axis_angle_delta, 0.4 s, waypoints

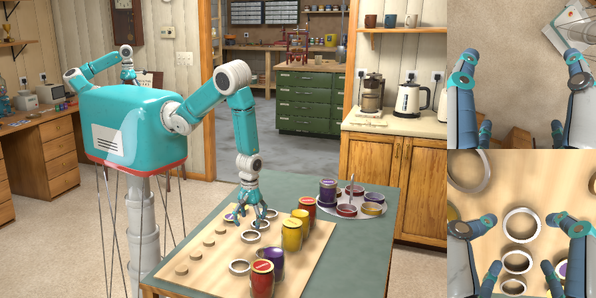R 22 -574 924, 0 -1 -100, 43 90 -1, 82, tips 0 -48 123, 48 0 123, 0 48 123, -48 0 123. L 344 439 1203, 0 0 -100, 0 -100 0, 126, tips 0 73 123, 73 0 123, 0 -73 123, -73 0 123. Base. Camera -1051 -1359 1645, 72 61 -33, 63 -77 -3

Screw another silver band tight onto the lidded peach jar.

right position: 0.2 0.1 -3.0; rotation: 0.87 0.46 -0.18 0.7; gripper: 8.2; thumb: 0.0 0.0 0.0; index: 0.0 0.0 0.0; middle: 0.0 0.0 0.0; ring: 0.0 0.0 0.0
left position: 0.0 0.0 0.0
base: 0.0 0.0 0.0
